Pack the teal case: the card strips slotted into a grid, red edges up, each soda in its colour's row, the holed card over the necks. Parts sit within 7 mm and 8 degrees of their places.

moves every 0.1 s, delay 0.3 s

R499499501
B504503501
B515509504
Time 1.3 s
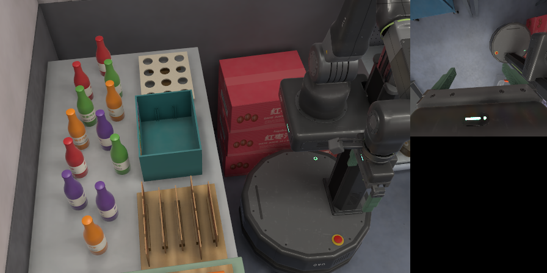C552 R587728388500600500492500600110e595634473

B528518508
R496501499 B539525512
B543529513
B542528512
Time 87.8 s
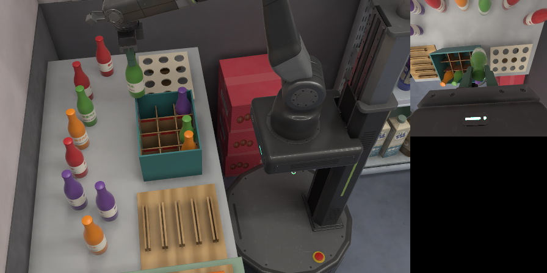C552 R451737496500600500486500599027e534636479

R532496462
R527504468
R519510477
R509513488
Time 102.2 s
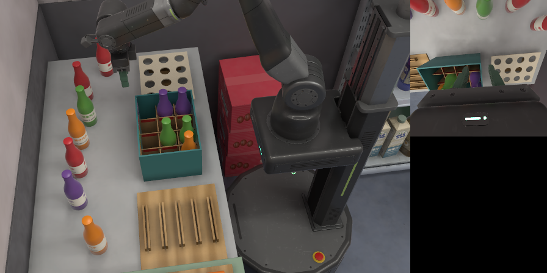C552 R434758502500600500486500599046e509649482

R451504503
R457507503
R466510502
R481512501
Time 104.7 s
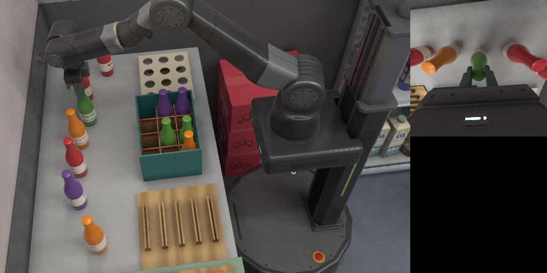C552 R401778504500600499486501599027e481676484

R504472498
R511460493
R521455487
R530456481
R536462477
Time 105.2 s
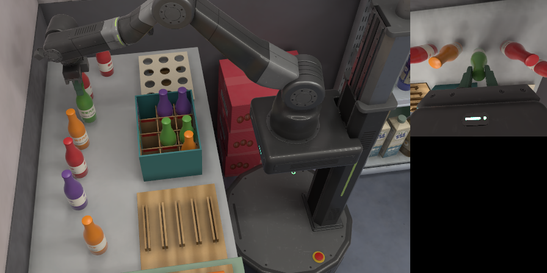C552 R403768503500600499487501599027e485670483

R539468474
R541471473
R543473472
R543475473
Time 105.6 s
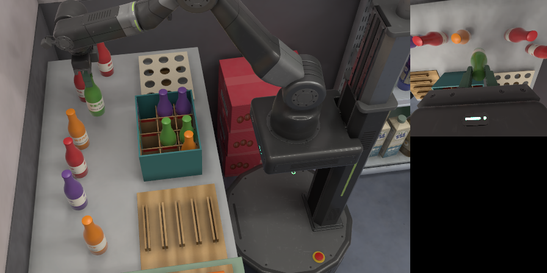C552 R417752494500600499486501599027e501655479

R543475473
R543475472
R543475472
R542479473
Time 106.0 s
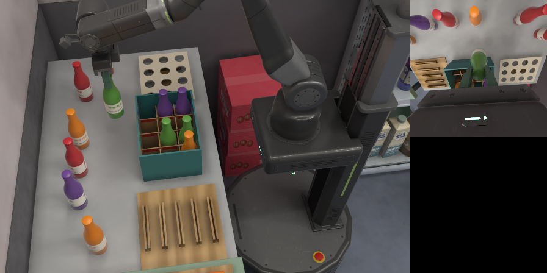C552 R435741482500600499486501599027e519643474

R537492477
R529506481
R517514489
R507514496
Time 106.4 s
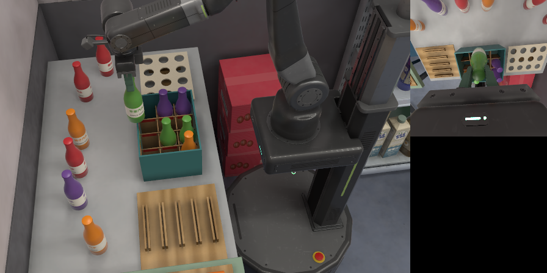C552 R453734470500600499486501599027e537636472

R502508500
hold
hold
R500509499501500500500
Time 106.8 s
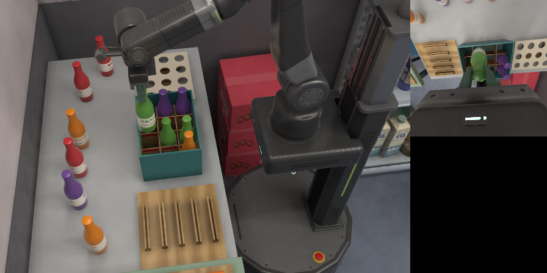C552 R457740468500600499487501599027e538635472

R500521498
R500529498
R501530500
R501530501
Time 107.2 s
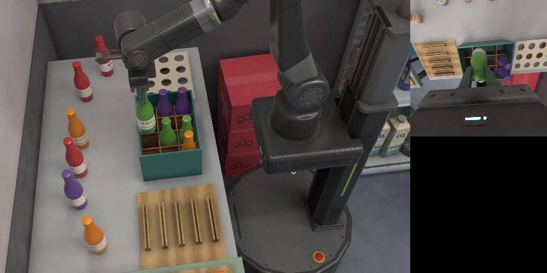C552 R457745467500600500486500599027e535636471

R501527501
R501529500
R501531500
R502531500
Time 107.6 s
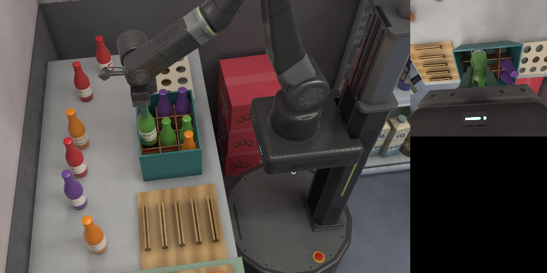C552 R457758467500600500486500599027e527639469

R502527500
R501520500
R501514501500499500519
R501506501
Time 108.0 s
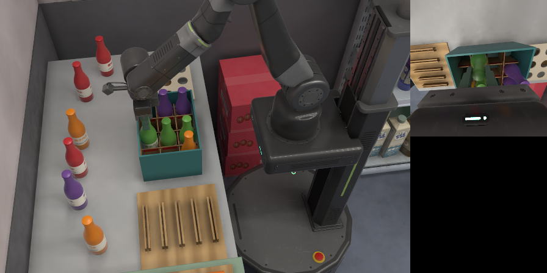C552 R457772467500600500487500599027e518644466

hold
R501500500
hold
hold
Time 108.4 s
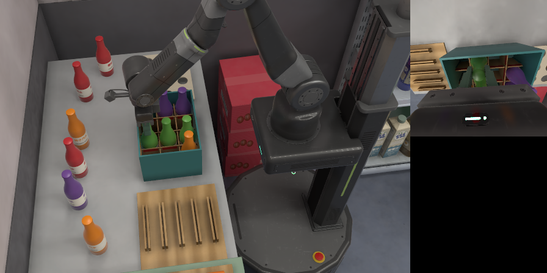C552 R457776467500600500486500599027e516646466

hold
hold
R501488500
R501475500
R501463500
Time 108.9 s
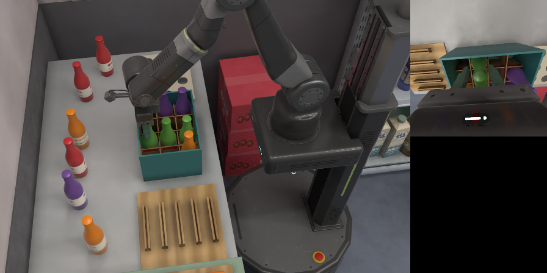C552 R457776467500600500486500599046e515646466

R497458501
R483465504
R467478508500501500500
R456492510
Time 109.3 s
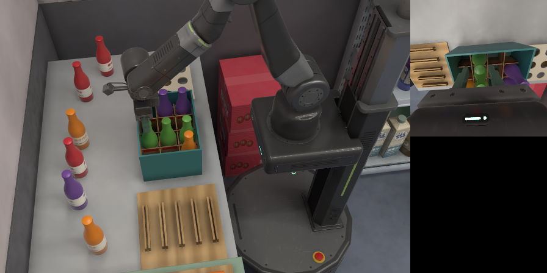C552 R456765467500600500486500599046e524641468

R452500511
R452503511
R452503511
R452503511
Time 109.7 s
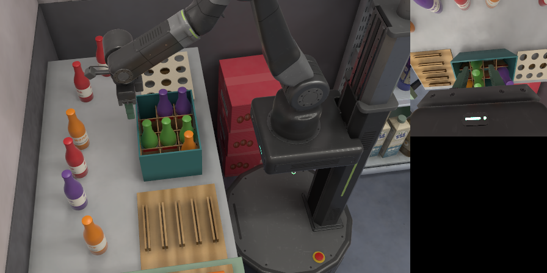C552 R441757470500600500487500599046e515645469

R452504511
R453504511
R454504510
R461507509
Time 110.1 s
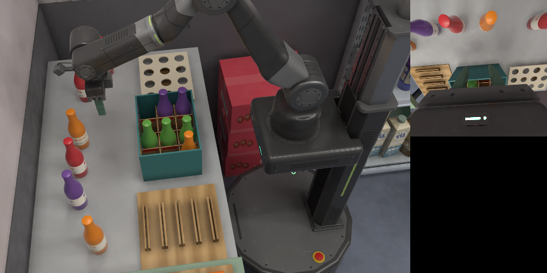C552 R420758475500600500486500599046e499656470

R470511507
R483513504
R493512501
R499506500
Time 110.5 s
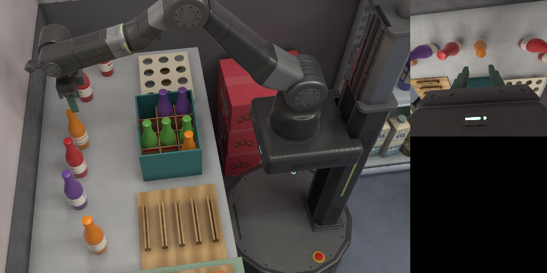C552 R401761480501600500486500599046e486669472

R501502500
hold
hold
R501507500
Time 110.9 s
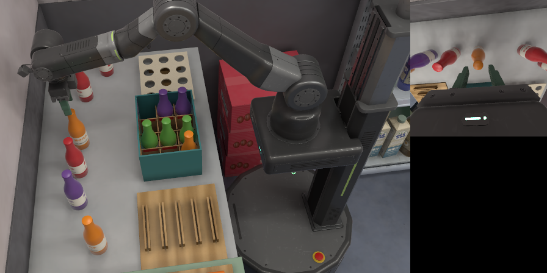C552 R398766480500600500486500599046e484672472

R501516499
R501522499
R501521499
R502517500
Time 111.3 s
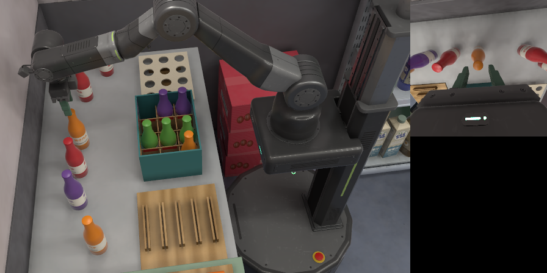C552 R398768480500600500486500599046e483673472

R501512500
R501505500
R501501500
hold
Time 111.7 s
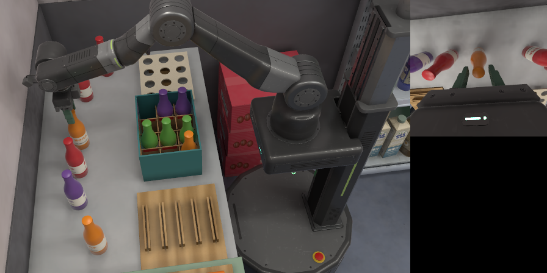C552 R398777480500600500486500599046e481676471

R501499500500500500460
R501499500500500500460
R501499500500500500460
hold
R500499500500500501472
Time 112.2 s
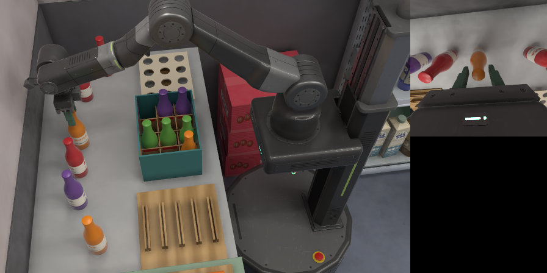C552 R398778480500600500486500599046e481677471

hold
R501497500
R501486500
R502471500
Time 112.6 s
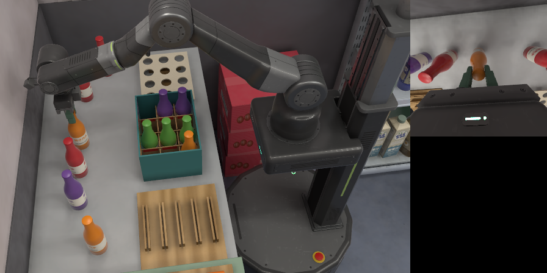C552 R398778480499600500486500599027e481676471

R506456498
R511447496
R519445494
R526450492
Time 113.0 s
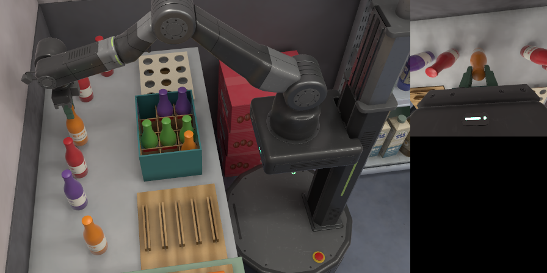C552 R399767480499600500487500599027e484671472

R535457489
R541463486
R546469485
R549475484
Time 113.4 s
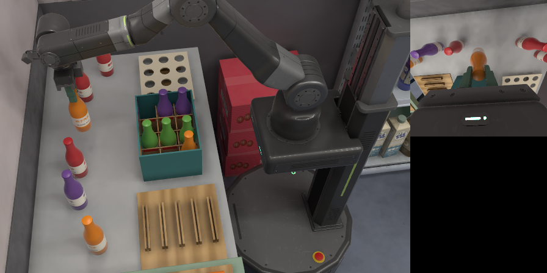C552 R409747476499600500486500599027e498658471

R551479484
R552481483500500499500
R552482483
R552483483
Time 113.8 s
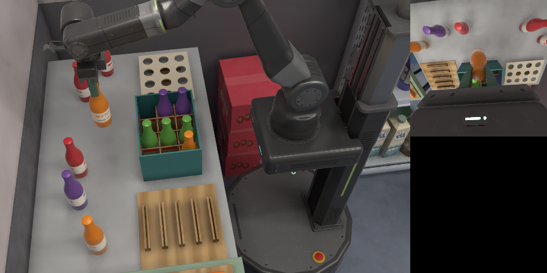C552 R430736469499600500486500599027e518644470

R552482483
R552484483
R551493483
R548505484
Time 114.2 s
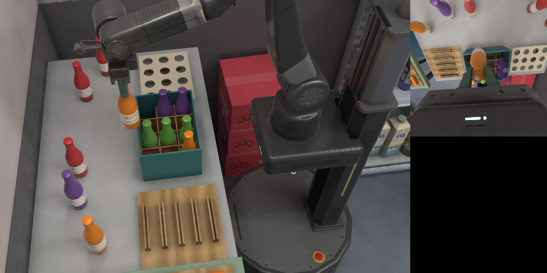C552 R452728462500600500487500599027e538635470

R536520489
R521531494
R508529498
R502520499
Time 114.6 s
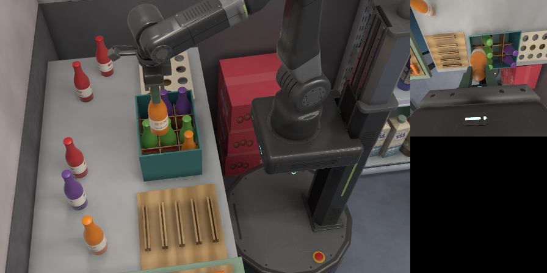C552 R472731455499600500486500599027e553632473

R501509500
hold
hold
hold
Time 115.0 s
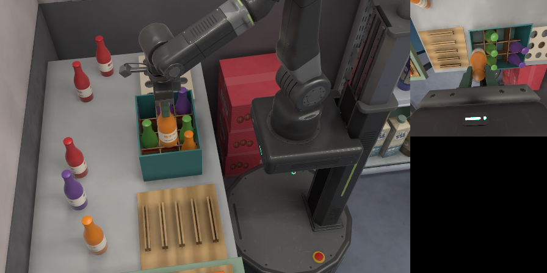C552 R473741454500600500487500599027e550633471

R500509501
R500520502
R500528502
R501530501
R501529500
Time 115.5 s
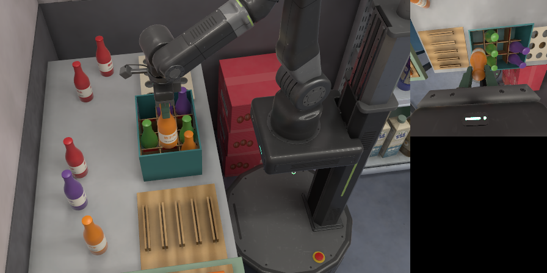C552 R474744455500600500487500599027e548633470

R501527500
R501528500
R501531501
R501531501
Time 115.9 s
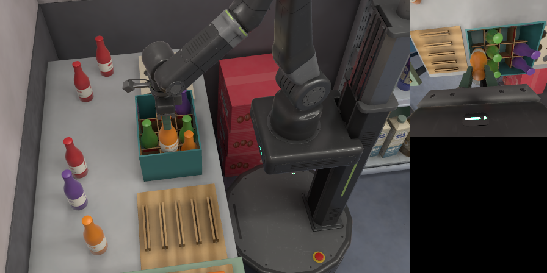C552 R473757455500600500487500599027e539636466

R501527501
R501519500
R501514500500500500519
R501507501
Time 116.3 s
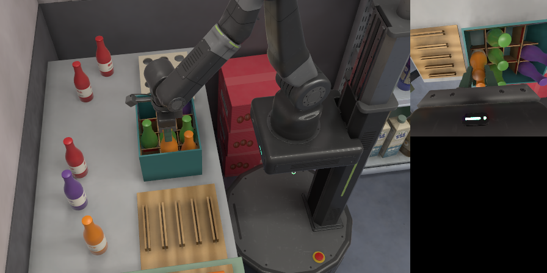C552 R473771455500600500487500599027e529640462

R501501501
hold
hold
hold
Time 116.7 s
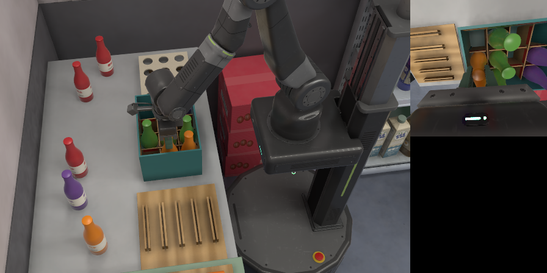C552 R473776455500600500487500599044e526641461

R501488500
R501475500
R500463500
R496458500
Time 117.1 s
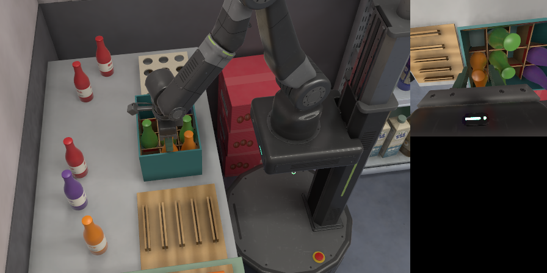C552 R473774455500600500487500599046e527641461

R482465500
R465478499
R453492498
R450501498
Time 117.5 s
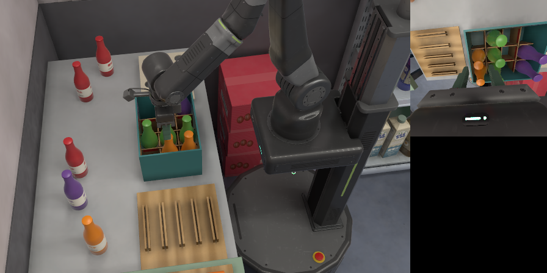C552 R470758455499600500486500599046e537636466

R450504498
R450503499
R450503499
R450503498
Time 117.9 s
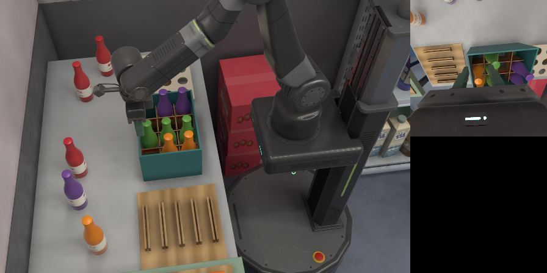C552 R449757454500600500487500599046e522643463

R450503498
R451502498
R451502498
R452503498
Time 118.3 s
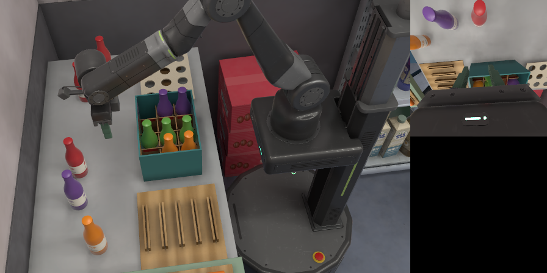C552 R427759453500600500487500599046e506653460

R459507499
R468511500
R482513500
R493512500
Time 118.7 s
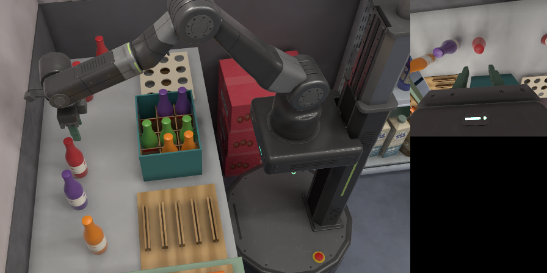C552 R406761453501600500487500599046e492666459

R499507499
hold
hold
hold
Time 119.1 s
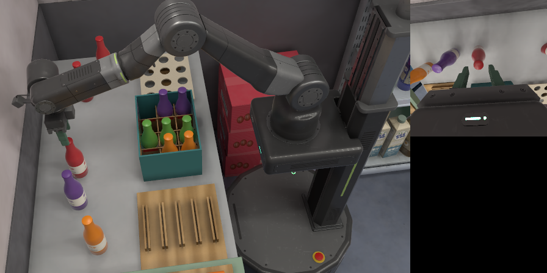C552 R401766453500600500487500599046e487672458

R501507501
R501516501500499500500
R501521501
R501521500
R501516500
